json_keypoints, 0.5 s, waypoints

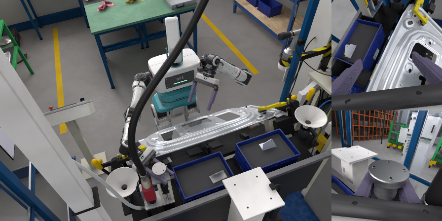R 820 -307 368, 80 57 -17, 58 -82 1, 43. L 450 8 378, 39 -50 -78, -86 -50 -11, 122. Base. Camera 1443 -408 1492, -67 15 -73, 31 95 -10
{"right": {"points": [723.2, -375.9, 388.4, 801.5, -281.7, 368.1, 838.0, -333.2, 368.5]}, "left": {"points": [403.7, 68.0, 471.2, 388.9, -27.1, 370.2, 511.5, 43.6, 385.9]}, "base": [0.0, 0.0, 0.000]}

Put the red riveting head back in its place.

{"right": {"points": [727.0, -366.7, 388.1, 807.2, -276.2, 365.7, 838.6, -319.7, 366.9]}, "left": {"points": [402.0, 68.5, 472.8, 386.0, -26.3, 371.6, 509.5, 42.8, 387.7]}, "base": [-0.5, 0.0, -0.001]}
